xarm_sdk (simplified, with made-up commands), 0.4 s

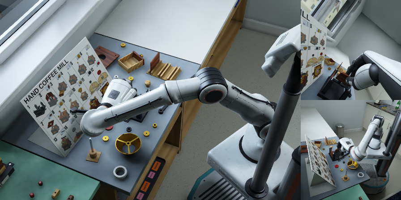R 508 358 158, 27 -52 -81, 36 -73 58, 2, tips 22 55 177, 34 78 178, 9 79 177, -15 61 79, -31 59 72. Base. Camera -440 980 1389, 52 -42 -74, -63 -78 -1
arm.set_servo_cartesian([507.8, 358.5, 157.9, 144.4, -0.4, 26.5])
arm.set_gripper_position(11)
arm.move_thumb(21.7, 55.4, 176.8)
arm.move_index(33.8, 77.9, 178.1)
arm.move_middle(9.1, 78.8, 177.4)
arm.move_ring(-14.8, 60.6, 79.1)
arm.move_little(-31.2, 59.5, 71.8)
base.move(0.0, 0.0, 0.0)

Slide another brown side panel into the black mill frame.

arm.set_servo_cartesian([501.8, 367.6, 144.0, 140.5, -1.5, 26.1])
arm.set_gripper_position(0)
arm.move_thumb(24.3, 69.1, 172.6)
arm.move_index(32.8, 70.9, 176.2)
arm.move_middle(8.6, 73.6, 174.9)
arm.move_ring(-14.3, 60.4, 79.4)
arm.move_little(-30.5, 59.4, 71.8)
base.move(-0.1, 0.0, 0.0)
